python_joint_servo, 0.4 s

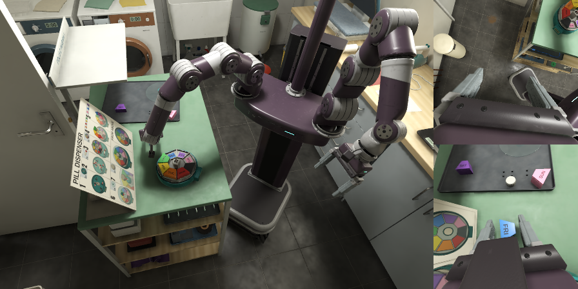R joints 24 55 27 68 128 -59 -33, 380 -495 64, -45 -54 -71, -76 65 -1, 54. L joints 32 2 -2 136 37 43 81, 350 259 308, 33 -28 -90, -64 -77 1, 94. Torso joints 796. Base. Camera 912 165 1009, -54 -30 -79, -54 84 4
right.servo_j([0.416, 0.952, 0.470, 1.194, 2.227, -1.024, -0.580])
right.gripper.move(0.054)
left.servo_j([0.557, 0.028, -0.035, 2.366, 0.653, 0.753, 1.419])
left.gripper.move(0.094)
torso.move(0.796)
base.move(0.000, 0.000, 0.000)

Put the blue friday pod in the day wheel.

right.servo_j([0.403, 0.773, 0.582, 1.368, 1.974, -0.870, -0.543])
